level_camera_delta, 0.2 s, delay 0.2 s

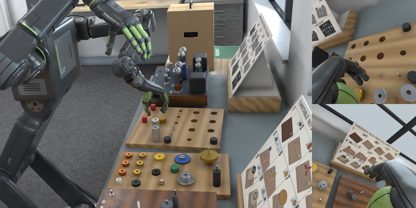R -94 284 938, 0 100 0, 92 0 -40, 96, tips 15 -12 123, 21 106 124, 4 106 125, -13 107 122, -28 104 102. L -45 625 1271, 0 100 0, -93 1 -36, 43, tips 15 -18 125, 24 -75 125, 6 -75 125, -10 -40 66, -21 -39 59. Base. Camera 735, -3 42 91, 100 7 0

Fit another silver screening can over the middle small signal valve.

R500499500500500500500 L498505482499503500500t500500499i501499500m500501500l500500500 B500500500
